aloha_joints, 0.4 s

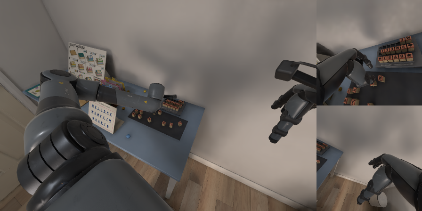R joints 94 67 -55 120 -99 94 -107, 440 -53 382, 0 0 -100, 100 0 0, 96, tips 17 -13 122, 29 106 123, 6 107 125, -18 107 121. L joints 24 86 -54 119 32 -69 106, 521 407 71, 1 0 -100, -68 -73 0, 11, tips 16 -27 123, 25 -66 125, 6 -44 74, -13 -40 66. Torso joints 664. Camera 111 53 621, 53 45 -72, 65 -76 0
[0.424, 1.496, -0.938, 2.076, 0.550, -1.213, 1.842, 0.12, 0.016, -0.027, 0.123, 0.025, -0.066, 0.125, 0.006, -0.044, 0.074, -0.013, -0.040, 0.066, 1.636, 1.173, -0.964, 2.097, -1.727, 1.645, -1.868, 1.00, 0.017, -0.013, 0.122, 0.029, 0.106, 0.123, 0.006, 0.107, 0.125, -0.018, 0.107, 0.121, 0.664]

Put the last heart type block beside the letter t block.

[0.346, 1.559, -0.934, 2.132, 0.529, -1.205, 1.928, 0.12, 0.017, -0.027, 0.123, 0.025, -0.066, 0.125, 0.006, -0.044, 0.075, -0.013, -0.040, 0.067, 1.637, 1.173, -0.964, 2.098, -1.728, 1.645, -1.868, 1.00, 0.017, -0.013, 0.122, 0.029, 0.106, 0.124, 0.006, 0.107, 0.125, -0.018, 0.107, 0.121, 0.664]
